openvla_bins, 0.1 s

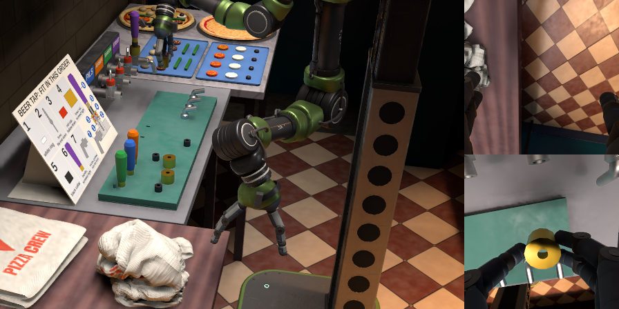R -226 -311 2232, -6 86 51, 22 -48 85, 29, tips 0 -24 145, 12 22 147, -12 22 146. L 37 189 1469, -18 92 35, 98 20 -4, 126, tips 0 75 145, 12 -74 147, -12 -74 147. Base. Camera 994, 6 -87 -50

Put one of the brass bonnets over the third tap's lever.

113 118 127 128 133 130 29 128 128 128 128 128 128 128 128 128 128 128 128 128 128 128 255 128 128 128 128 128 128 128 128 128 128 128 128
